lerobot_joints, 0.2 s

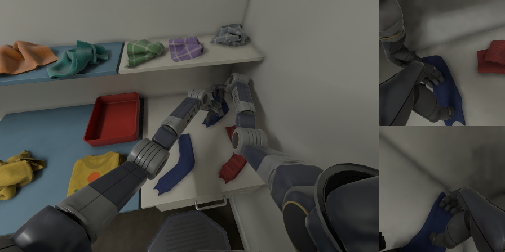R joints 10 58 6 34 7 -54 -20, 735 -308 776, 3 0 -100, 100 5 3, 59, tips 14 10 124, 21 84 126, 4 84 125, -13 84 122, -28 86 109. L joints -33 65 -14 22 25 -50 -20, 594 -230 776, 0 -1 -100, -59 81 -1, 58, tips 15 -10 124, 21 -83 125, 4 -84 126, -12 -84 121, -27 -86 109. Torso joints 511. Base. Head -10 52. Camera 111 -18 1365, 60 -10 -79, -17 -98 0
{"right_j1.pos": 10.2, "right_j2.pos": 58.0, "right_j3.pos": 6.4, "right_j4.pos": 33.9, "right_j5.pos": 7.0, "right_j6.pos": -54.3, "right_j7.pos": -20.3, "right_grip.pos": 61, "right_thumb_x.pos": 14.2, "right_thumb_y.pos": 10.0, "right_thumb_z.pos": 124.1, "right_index_x.pos": 21.1, "right_index_y.pos": 83.6, "right_index_z.pos": 125.5, "right_middle_x.pos": 3.6, "right_middle_y.pos": 83.5, "right_middle_z.pos": 125.5, "right_ring_x.pos": -12.7, "right_ring_y.pos": 83.9, "right_ring_z.pos": 121.8, "right_little_x.pos": -27.6, "right_little_y.pos": 86.0, "right_little_z.pos": 109.1, "left_j1.pos": -33.5, "left_j2.pos": 64.5, "left_j3.pos": -14.1, "left_j4.pos": 22.3, "left_j5.pos": 25.2, "left_j6.pos": -49.8, "left_j7.pos": -20.2, "left_grip.pos": 61, "left_thumb_x.pos": 15.2, "left_thumb_y.pos": -10.2, "left_thumb_z.pos": 124.3, "left_index_x.pos": 20.7, "left_index_y.pos": -83.3, "left_index_z.pos": 125.3, "left_middle_x.pos": 4.2, "left_middle_y.pos": -83.6, "left_middle_z.pos": 125.5, "left_ring_x.pos": -12.2, "left_ring_y.pos": -84.2, "left_ring_z.pos": 121.3, "left_little_x.pos": -27.4, "left_little_y.pos": -86.1, "left_little_z.pos": 109.3, "t1.pos": 510.8, "forward.pos": 0.0, "left.pos": 0.0, "turn_left.pos": 0.0, "pan.pos": -10.0, "tilt.pos": 51.9}

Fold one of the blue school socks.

{"right_j1.pos": 10.2, "right_j2.pos": 57.7, "right_j3.pos": 6.5, "right_j4.pos": 33.6, "right_j5.pos": 7.1, "right_j6.pos": -53.8, "right_j7.pos": -20.5, "right_grip.pos": 61, "right_thumb_x.pos": 15.3, "right_thumb_y.pos": 10.5, "right_thumb_z.pos": 124.3, "right_index_x.pos": 21.3, "right_index_y.pos": 84.2, "right_index_z.pos": 125.0, "right_middle_x.pos": 3.8, "right_middle_y.pos": 84.0, "right_middle_z.pos": 124.7, "right_ring_x.pos": -12.7, "right_ring_y.pos": 83.9, "right_ring_z.pos": 121.8, "right_little_x.pos": -27.5, "right_little_y.pos": 86.0, "right_little_z.pos": 109.1, "left_j1.pos": -33.6, "left_j2.pos": 64.7, "left_j3.pos": -14.0, "left_j4.pos": 21.5, "left_j5.pos": 25.4, "left_j6.pos": -49.3, "left_j7.pos": -20.6, "left_grip.pos": 61, "left_thumb_x.pos": 15.0, "left_thumb_y.pos": -10.4, "left_thumb_z.pos": 123.7, "left_index_x.pos": 20.7, "left_index_y.pos": -83.2, "left_index_z.pos": 125.3, "left_middle_x.pos": 4.1, "left_middle_y.pos": -83.7, "left_middle_z.pos": 125.6, "left_ring_x.pos": -12.1, "left_ring_y.pos": -84.3, "left_ring_z.pos": 121.2, "left_little_x.pos": -27.3, "left_little_y.pos": -86.1, "left_little_z.pos": 109.3, "t1.pos": 510.4, "forward.pos": 0.0, "left.pos": 0.0, "turn_left.pos": 0.0, "pan.pos": -10.0, "tilt.pos": 51.9}
